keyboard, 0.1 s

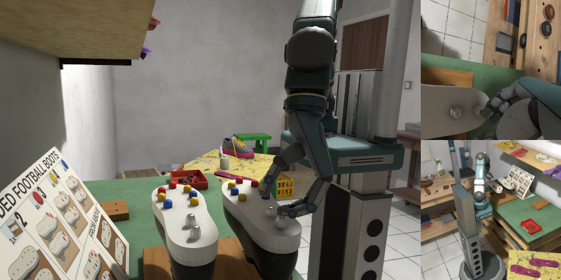R 106 181 451, -63 78 3, 66 56 -50, 23, tips 15 28 125, 24 65 125, 6 66 125. Base. Camera 409, 0 19 98, 100 -1 0

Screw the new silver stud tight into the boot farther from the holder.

> s2 i3 q11 j1
